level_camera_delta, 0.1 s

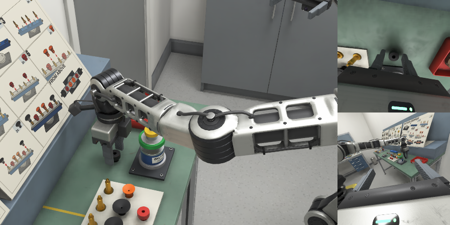R 340 546 1091, -70 7 -71, -70 6 71, 110. L -127 781 768, 0 100 0, 35 0 94, 46. Base. Camera 807, 1 65 76, 100 -1 0

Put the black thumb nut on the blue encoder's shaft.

L500505500500500500500 B500500500
